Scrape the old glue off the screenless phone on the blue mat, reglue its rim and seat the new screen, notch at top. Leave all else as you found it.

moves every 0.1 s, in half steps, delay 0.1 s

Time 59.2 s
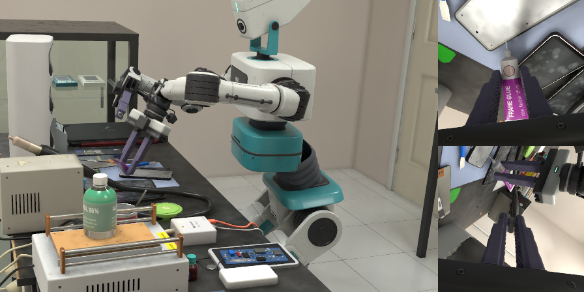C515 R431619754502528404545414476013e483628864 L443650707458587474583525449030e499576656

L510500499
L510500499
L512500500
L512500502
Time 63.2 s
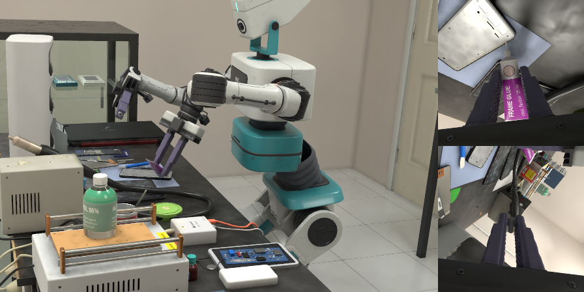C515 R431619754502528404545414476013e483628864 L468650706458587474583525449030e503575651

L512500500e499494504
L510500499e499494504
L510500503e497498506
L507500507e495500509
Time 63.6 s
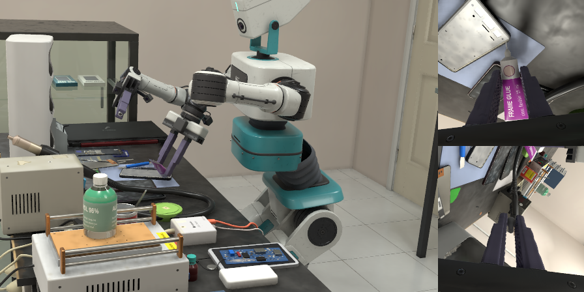C515 R431619754502528404545414476013e484627864 L470650707458587474583525449030e503574651

L505500511e493498509
L501500510
L500500512
L500500512
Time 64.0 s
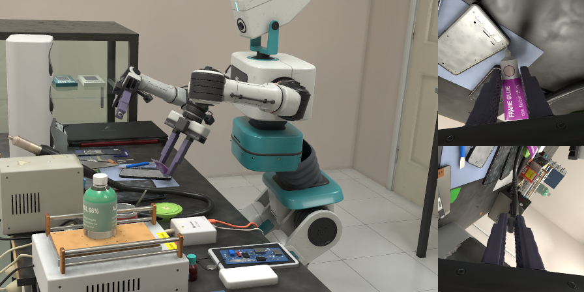C515 R431619754502528404545414476013e484627864 L471651709458587474583524449030e501574654

L500500512
L500500512
L499500510
L499500510
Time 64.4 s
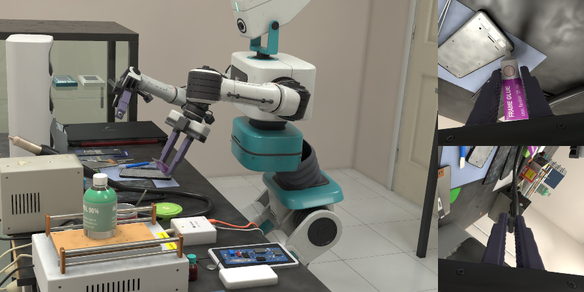C515 R431619754502528404545414476013e484627864 L471651711458587474583525449030e499574656

L500500512
L500500512
L501500510
L501500510
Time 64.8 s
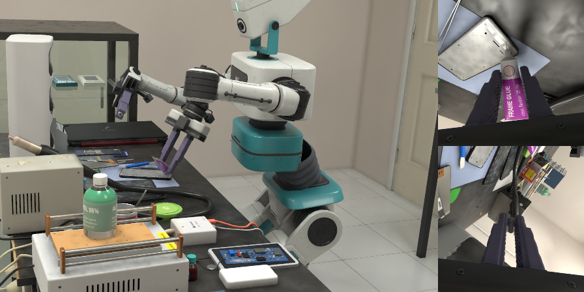C515 R431619754502528404545414476013e484627864 L471651714458587474583525449030e497574659

L501500510
L500500512
L500500512
L500500512
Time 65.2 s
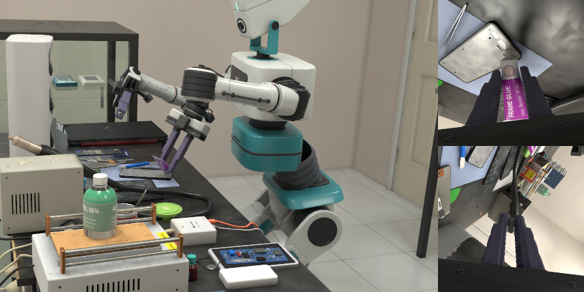C515 R431619754502528404545414476013e484627864 L471651716458587474583524449030e496574661

L501500510
L501498510
L500498512
L498500512
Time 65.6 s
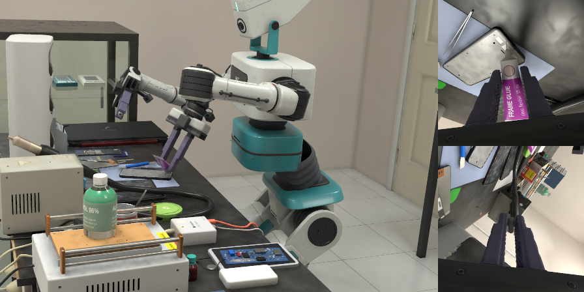C515 R431619754502528404545414476013e484627864 L471651718458587474583524449030e495574663

L498500512
L501500510
L501500510
L501500510
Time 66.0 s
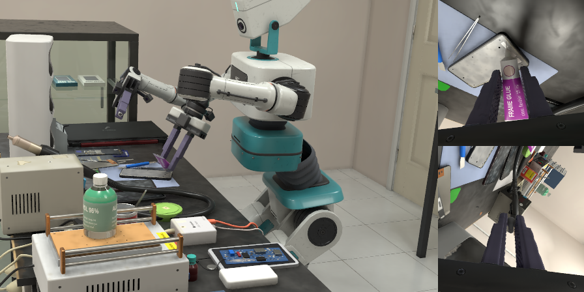C515 R431619754502528404545414476013e484627864 L471651721458587474583525449030e493575666

L499500510
L495500509
L491500507
L490500503
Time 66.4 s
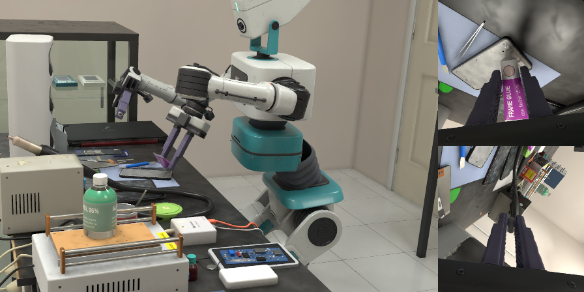C515 R431619754502528404545414476013e484627864 L470651723458587474583524449030e492575668

L490500501
L490500499
L488500498
L488500500
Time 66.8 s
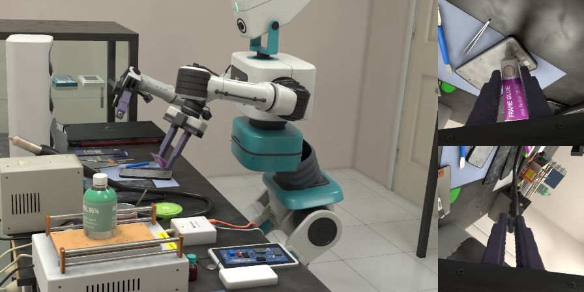C515 R431619754502528404545414476013e484627864 L468651723458587474583524449030e492575668

L490500501
L490500501
L488498500
L488498500
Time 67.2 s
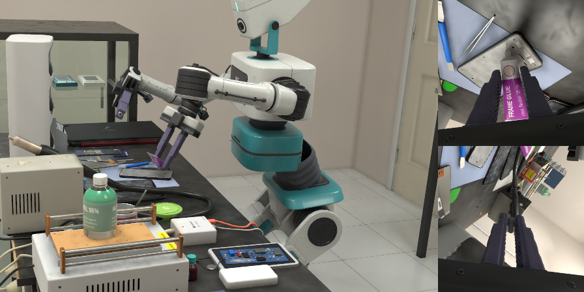C515 R431619754502528404545414476013e484627864 L465651724458587474583524449030e492575668

L488500500
L490500501
L490500501
L488500500
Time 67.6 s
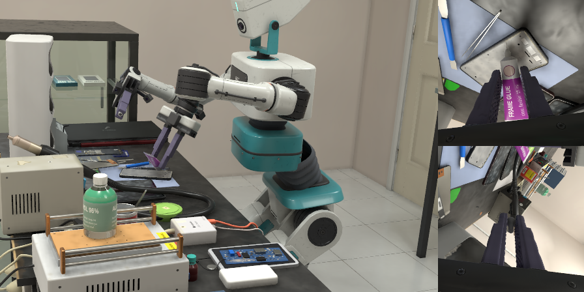C515 R431619754502528404545414476013e484627864 L463651724458587474583524449030e492575668

L488500500
L490500501
L490500501
L488500500
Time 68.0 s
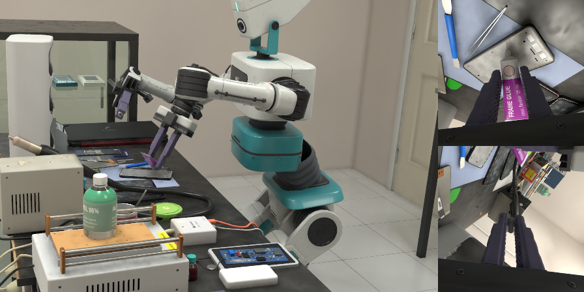C515 R431619754502528404545414476013e484627864 L460651724458587474583524449030e492575668

L488500500
L490500501
L490498501
L488498500
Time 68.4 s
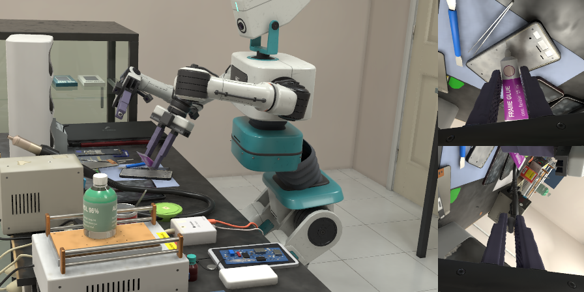C515 R431619754502528404545414476013e484627864 L458651724458587474583524449030e492576668

L488500500
L490500501
L490500499
L490500501
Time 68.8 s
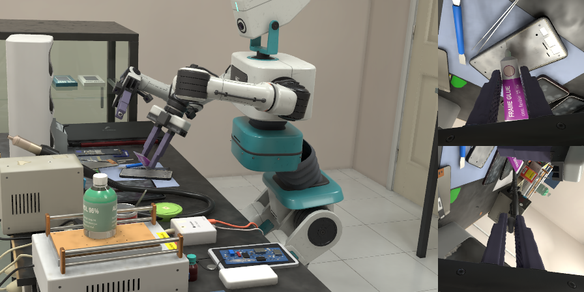C515 R431619754502528404545414476013e484627864 L456650724458587474583524449030e492576668

L488500500
L488500500
L490500501
L490500501
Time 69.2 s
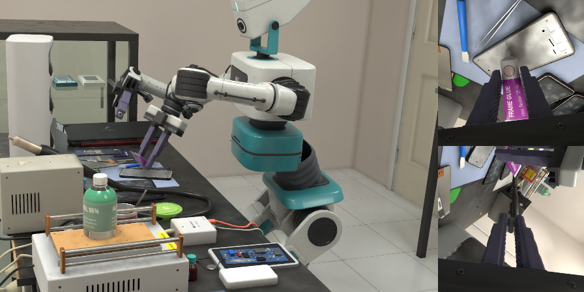C515 R431619754502528404545414476013e484627864 L453650724458587474583524449030e491576669

L488500500
L488500500
L490500501
L490500499
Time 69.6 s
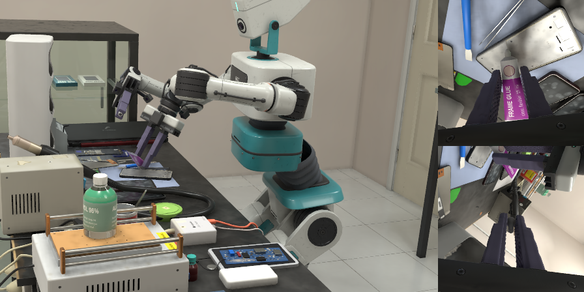C515 R431619754502528404545414476013e484627864 L450651724458587474583524449030e491576669

L488500498
L488498500
L490498501
L490500501
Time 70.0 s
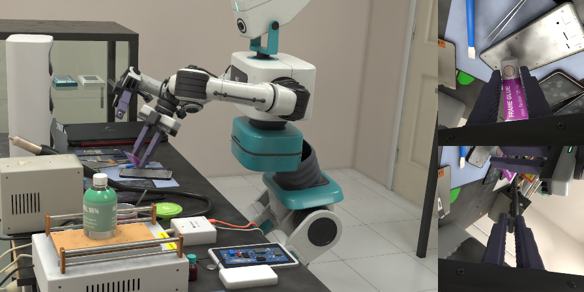C515 R431619754502528404545414476013e484627864 L448650724458587474583524449030e491577669

L488500500
L488500500
L490500501e499494504
L490500501
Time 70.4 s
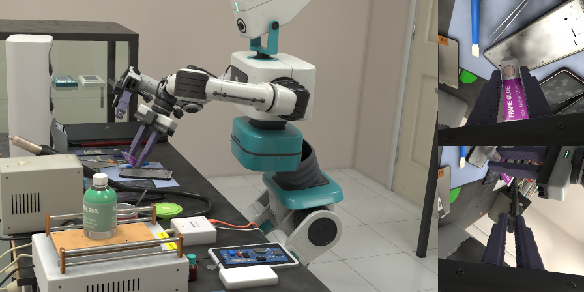C515 R431619754502528404545414476013e484627864 L445651724458587474583524449030e491576670

L488498500
L488500498
L490500501
L490500501
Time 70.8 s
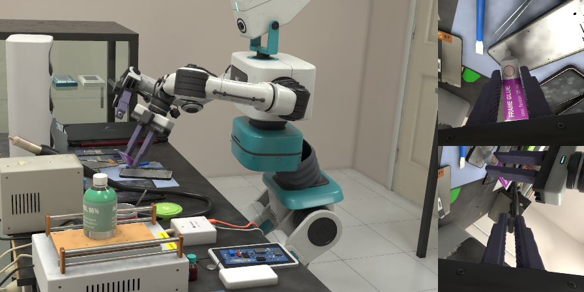C515 R431619754502528404545414476013e484627864 L443650724458587474583524449030e491576671

L490500501
L488500500
L488500500
L490500501
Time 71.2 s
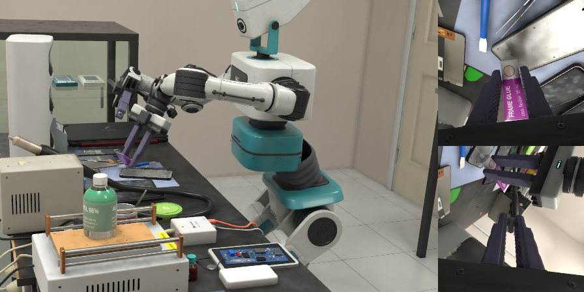C515 R431619754502528404545414476013e484627864 L440650724458587474583524449030e490577671

L490500501
L488500500
L488500498
L488498498
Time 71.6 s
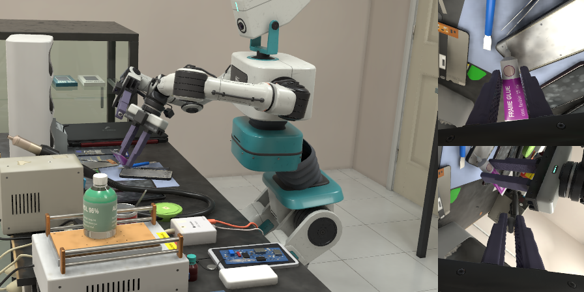C515 R431619754502528404545414476013e484627864 L438651724458587474583524449030e490577672

L490498501
L490500501
L488500500
L488500500
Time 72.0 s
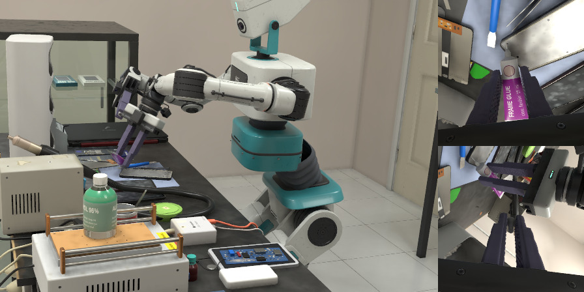C515 R431619754502528404545414476013e484627864 L435650724458587474583524449030e490577673

L490500499
L493500495
L495500489
L498500488
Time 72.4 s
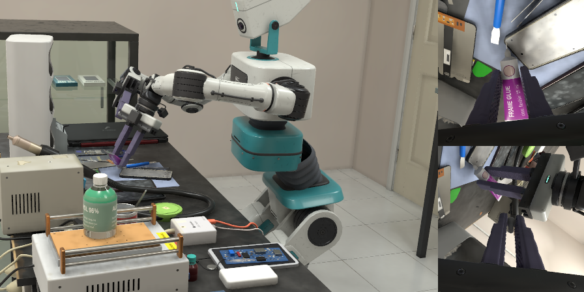C515 R431619754502528404545414476013e484627864 L433651723458587474583524449030e490578672

L499500490
L501498490
L502498488
L500500488
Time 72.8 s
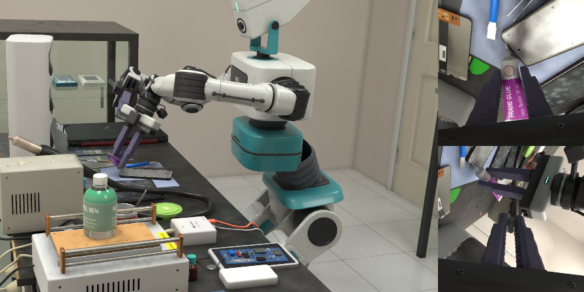C515 R431619754502528404545414476013e484627864 L433650721458587474583525449030e491577670

L500500488
L500500488
L499500490
L499500490
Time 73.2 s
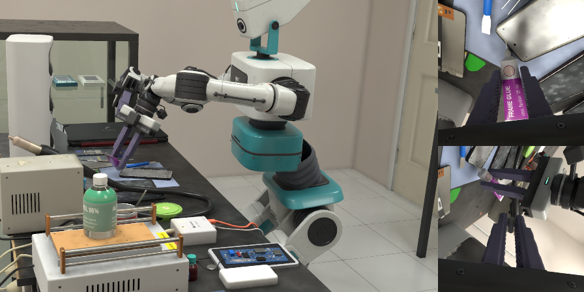C515 R431619754502528404545414476013e484627864 L433650718458587474583525449030e491578668

L500500488
L500500488
L500500488
L501500490
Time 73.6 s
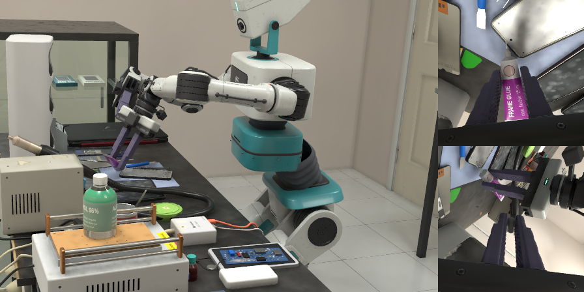C515 R431619754502528404545414476013e484627864 L433651715458587474583525449030e493578666

L501498490
L500498488
L500500488
L499500490
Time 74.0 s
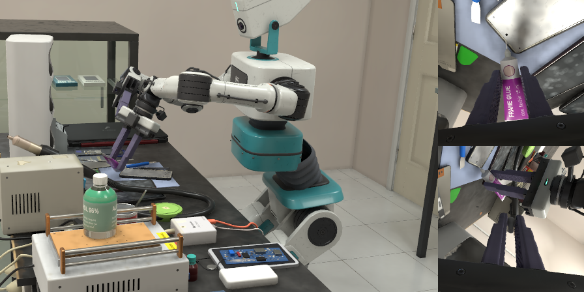C515 R431619754502528404545414476013e484627864 L433650713458587474583525449030e494578664

L499500492
hold
hold
hold
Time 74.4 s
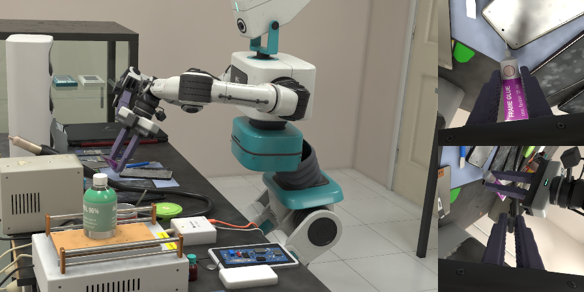C515 R431619754502528404545414476013e484627864 L433650711458587474583525449030e494578663

L501500494500500500509
L501500490
L500500488
L499500490
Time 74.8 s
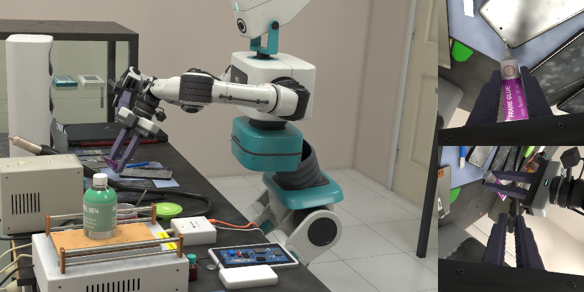C515 R431619754502528404545414476013e484627864 L433650710458587474583525449030e495578661

L499500490500500500509
L500500488
L503498490500500500509e505492497
L507498493
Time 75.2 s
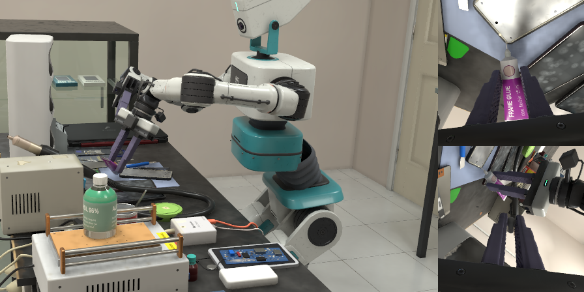C515 R431619754502528404545414476013e484627864 L433650708458587474583525449030e496578660

L511500495
L514502498
L518500499
L520500499
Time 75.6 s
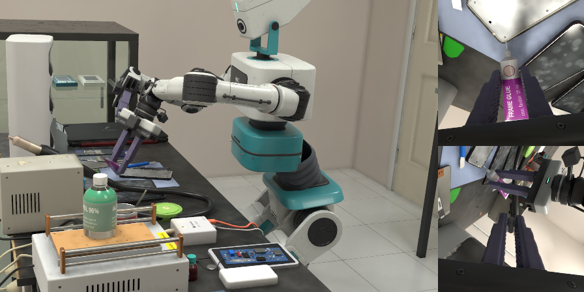C515 R431619754502528404545414476013e483628864 L435650707458587474582525449030e497577659

L520500501
L520500501
L520500501
L518500499
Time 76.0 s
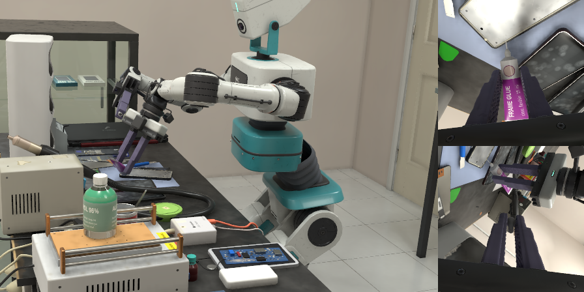C515 R431619754502528404545414476013e483628864 L440650707458587474582525449030e498576657

L514504498
L510506497
L506500499
L504490503498500498509
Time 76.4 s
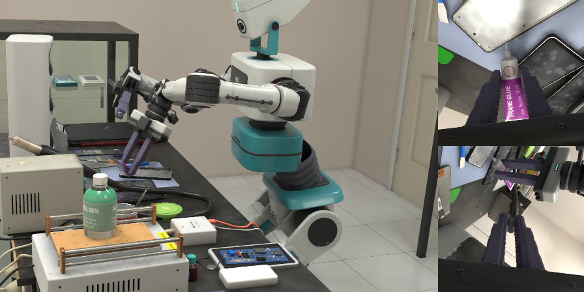C515 R431619754502528404545414476013e483628864 L443651706458587474582525449030e499577656

L502490502
L500496502500500500500
hold
L500500500
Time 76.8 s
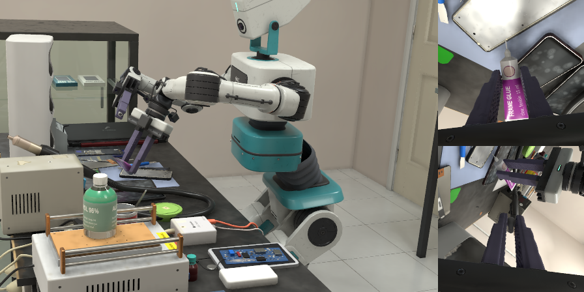C515 R431619754502528404545414476013e483628864 L444650707459587474583524449030e499576656

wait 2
L501490496
L499478492502498500500
L492468489515494496500
R500500498 L484464488527490492500
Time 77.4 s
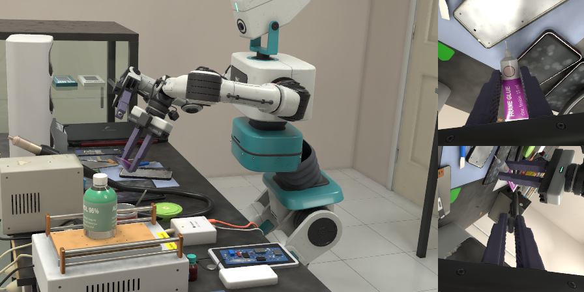C515 R431619754502528404545414476013e483628864 L444647706459587474583524450030e500575655

R500502488 L477468491546484486500
R500504474 L470472496563478483500
R499506462 L468474499569476482500e537532457
R499508453502502500500 L469474506569476482500e529532468
